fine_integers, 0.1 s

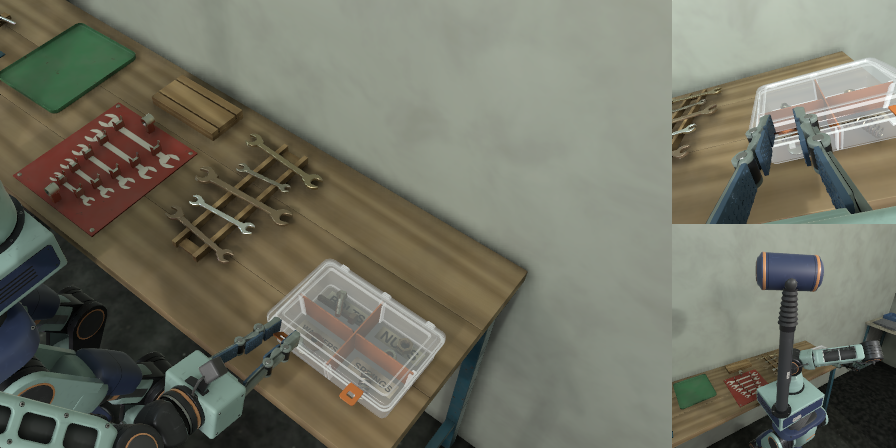R 214 -459 901, 95 1 -31, 1 -100 1, 26. Base. Camera -140 -866 1851, 48 40 -79, 64 -77 0
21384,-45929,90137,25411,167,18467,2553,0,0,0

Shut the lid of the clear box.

21342,-45931,89820,25440,168,18427,2163,1,-1,-1
